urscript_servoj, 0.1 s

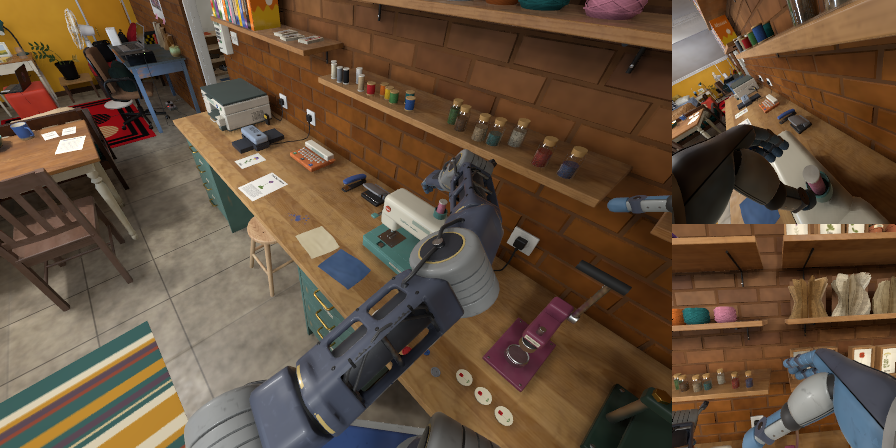R joints 24 -45 -16 133 17 18 28, 444 -314 716, 85 14 -51, 31 -91 27, 81, tips 13 -10 103, 18 89 104, 3 90 105, -11 90 102. L joints -55 69 -61 52 33 43 69, 875 -220 375, 26 -31 -91, -77 -64 0, 58, tips 13 -4 105, 18 -74 105, 3 -75 106, -10 -76 103. Torso joints 710. Camera 150 4 907, 72 9 -69, 12 -99 0
servoj([0.4122, -0.7905, -0.2822, 2.3133, 0.2975, 0.3091, 0.4912]) # right
rq_move(0) # right
set_thumb([0.013, -0.010, 0.103]) # right
set_index([0.018, 0.089, 0.104]) # right
set_middle([0.003, 0.090, 0.105]) # right
set_ring([-0.011, 0.090, 0.102]) # right
servoj([-0.9565, 1.1958, -1.0614, 0.9080, 0.5766, 0.7556, 1.2118]) # left
rq_move(71) # left
set_thumb([0.013, -0.004, 0.105]) # left
set_index([0.018, -0.074, 0.105]) # left
set_middle([0.003, -0.075, 0.106]) # left
set_ring([-0.010, -0.076, 0.103]) # left
set_torso([0.710])

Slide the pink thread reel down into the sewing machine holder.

servoj([-1.0402, 1.0659, -1.0576, 1.1458, 0.5674, 0.6590, 1.1184]) # left
rq_move(66) # left
set_thumb([0.013, -0.003, 0.105]) # left
set_index([0.018, -0.075, 0.105]) # left
set_middle([0.003, -0.076, 0.106]) # left
set_ring([-0.010, -0.077, 0.103]) # left
